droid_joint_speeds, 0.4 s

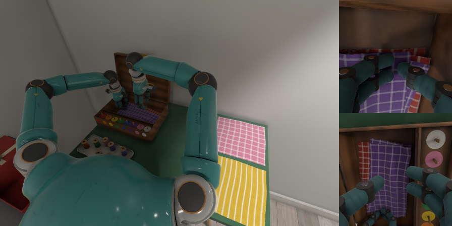R joints 143 32 -87 76 -71 88 82, 527 67 943, 10 -1 -99, -98 15 -10, 27, tips 0 -23 145, 12 22 147, -12 21 147. L joints 120 71 -92 89 -86 69 36, 630 254 807, 20 -3 -98, 97 -14 21, 3, tips 0 11 146, 12 -10 146, -12 -9 146. Torso joints 334. Base. Camera -78 -223 1479, 71 19 -68, 24 -97 -3

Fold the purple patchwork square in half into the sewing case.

[0.00, 0.00, 0.00, 0.00, 0.00, 0.00, 0.00, 0.78, 0.000, 0.000, 0.000, 0.000, 0.000, 0.000, 0.000, 0.000, 0.000, 0.00, 0.06, 0.00, 0.10, -0.02, 0.00, 0.04, 0.97, 0.000, 0.000, 0.000, 0.000, 0.000, 0.000, 0.000, 0.000, 0.000, 0.000, 0.000, 0.000, 0.000]
